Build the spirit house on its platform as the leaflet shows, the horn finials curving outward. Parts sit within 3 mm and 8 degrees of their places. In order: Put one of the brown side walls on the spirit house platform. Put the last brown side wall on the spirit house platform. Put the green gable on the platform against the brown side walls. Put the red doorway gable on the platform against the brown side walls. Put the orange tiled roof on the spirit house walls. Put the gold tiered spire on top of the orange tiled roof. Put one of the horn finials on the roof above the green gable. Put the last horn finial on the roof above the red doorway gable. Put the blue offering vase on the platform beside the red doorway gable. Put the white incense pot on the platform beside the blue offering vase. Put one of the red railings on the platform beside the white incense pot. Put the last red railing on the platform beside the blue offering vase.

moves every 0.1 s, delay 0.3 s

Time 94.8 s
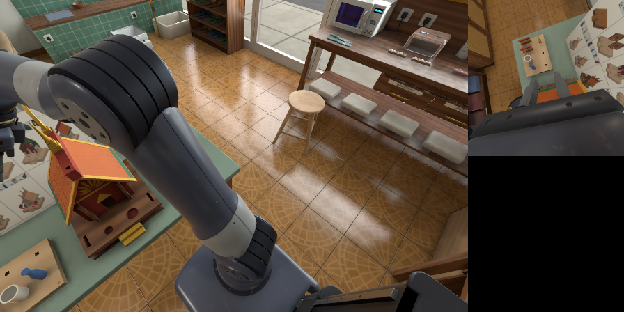C552 R368600307458582460431500573034e468537297

R477534470
R476534470
R476534471
R476534472
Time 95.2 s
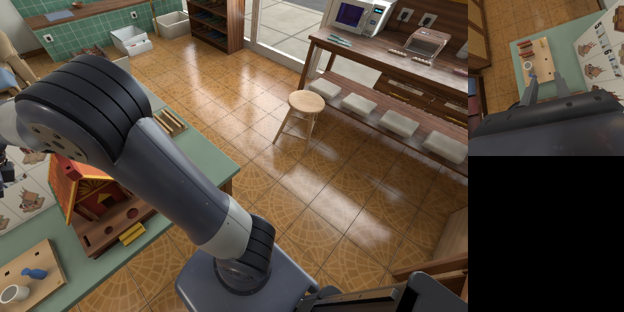C552 R358616293458582460431500572034e458542294

R475534472
R474534472
R474533474
R476531477
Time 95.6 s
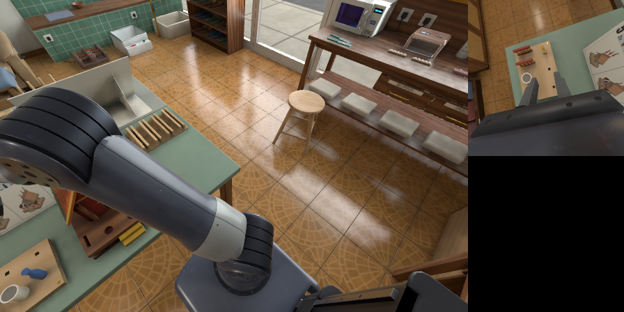C552 R347632280458582460431500572034e446551290

R480526481
R486518487
R491512492
R496506496
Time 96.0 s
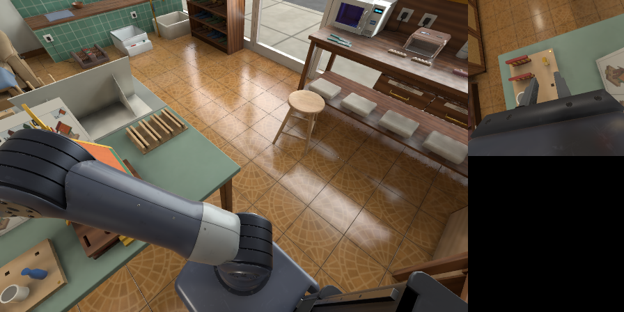C552 R335646269458582460431500572034e435563286

hold
hold
hold
hold
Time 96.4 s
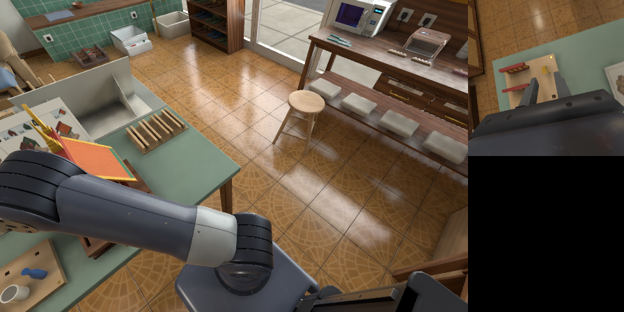C552 R332651265458582460431500572034e432566285

hold
R501499501
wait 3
R498506497
R494514493500500500491
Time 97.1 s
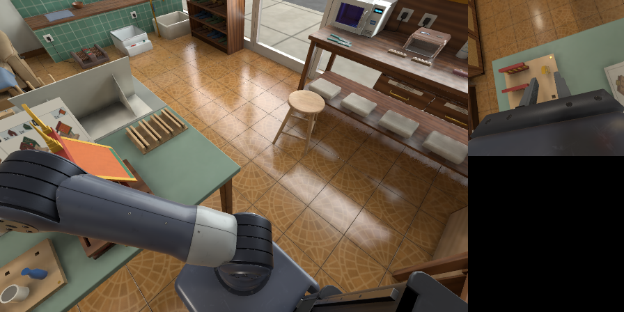C552 R332651266458582460431500572034e432566285

R492519490
R491519490500500501485
R492516491
R494512494
R498505497
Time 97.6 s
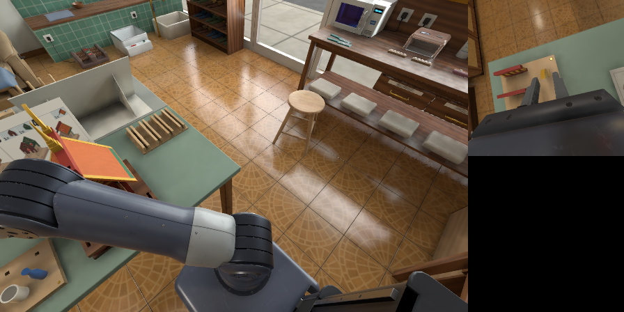C552 R328658263458582460431500572021e428573284

R500501499
hold
R501499500500500500481
hold
